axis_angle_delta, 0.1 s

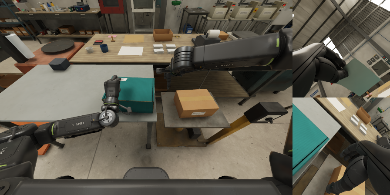R 528 -113 231, 0 0 -100, 100 0 0, 66, tips 12 0 105, 18 78 105, 3 79 105, -10 79 102, -23 80 90. L 518 139 250, 95 2 -31, -31 0 -95, 0, tips 13 -35 104, 19 -45 105, 5 -44 105, -9 -36 47, -18 -34 43. Base. Head 0 50. Camera 130 -3 577, 64 0 -77, 0 -100 0

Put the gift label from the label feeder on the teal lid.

right position: 0.0 0.1 0.0; rotation: -1.00 -0.05 -0.01 0.2; gripper: 6.6; thumb: 0.0 0.0 0.0; index: 0.0 0.0 0.0; middle: 0.0 0.0 0.0; ring: 0.0 0.0 0.0; little: 0.0 0.0 0.0
left position: 0.0 0.1 0.0; rotation: -0.99 0.04 -0.16 0.1; thumb: 0.0 -0.6 -0.2; index: 0.0 0.3 -0.1; middle: 0.0 0.3 -0.2; ring: 0.0 0.0 0.0; little: 0.1 0.0 0.0
base: -0.3 -0.9 0.0
head: 0.2 0.0
